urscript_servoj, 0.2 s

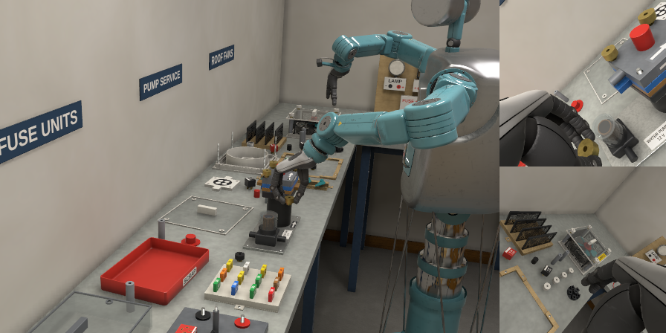R joints 111 62 -99 123 70 -115 129, 427 -361 270, 0 0 -100, 26 -97 0, 96, tips 15 -12 123, 24 105 124, 6 106 125. L joints 110 84 -122 129 47 -53 61, 426 355 149, -1 0 -100, -100 -1 1, 17, tips 15 -31 124, 23 -62 125, 6 -62 125. Torso joints 327. Base. Camera 166 1733 699, 25 -92 -32, -96 -27 4
servoj([1.9339, 1.0753, -1.7282, 2.1397, 1.2246, -2.0050, 2.2529]) # right
rq_move(0) # right
set_thumb([0.015, -0.012, 0.123]) # right
set_index([0.024, 0.105, 0.124]) # right
set_middle([0.006, 0.106, 0.125]) # right
servoj([1.9238, 1.4740, -2.1369, 2.2447, 0.8140, -0.9167, 1.0662]) # left
rq_move(211) # left
set_thumb([0.015, -0.031, 0.124]) # left
set_index([0.023, -0.062, 0.125]) # left
set_middle([0.006, -0.062, 0.125]) # left
set_torso([0.327])
set_base([0.000, 0.000, 0.0000])

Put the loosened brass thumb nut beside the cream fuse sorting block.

servoj([1.9337, 1.0745, -1.7288, 2.1384, 1.2236, -2.0049, 2.2523]) # right
servoj([1.8954, 1.5562, -2.1508, 2.1031, 1.0990, -0.6599, 0.4662]) # left
rq_move(250) # left
set_thumb([0.015, -0.043, 0.120]) # left
set_index([0.022, -0.056, 0.123]) # left
set_middle([0.006, -0.055, 0.122]) # left
